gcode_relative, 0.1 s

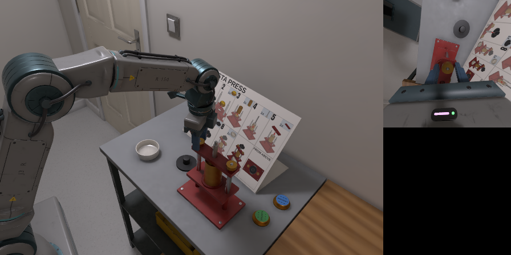R 591 11 1086, 3 1 -100, 86 51 3, 39. Camera 240 -465 1641, 43 63 -65, 84 -55 2

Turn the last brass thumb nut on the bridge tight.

G91 G1 X-0.3 Y-0.2 Z0.2 A-0.2 B-0.1 C12.0 S39.2
